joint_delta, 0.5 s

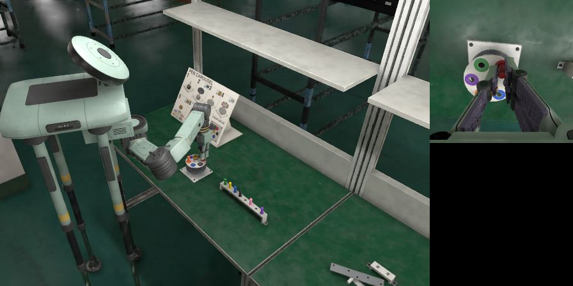R joints 83 107 -69 135 -64 92 26, 532 -57 902, 0 -1 -100, 49 -87 1, 9. Torso joints 586. Base. Camera 199 -1408 2013, 22 77 -60, 96 -28 0

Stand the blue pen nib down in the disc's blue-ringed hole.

R500503507495506504498508 B500500500
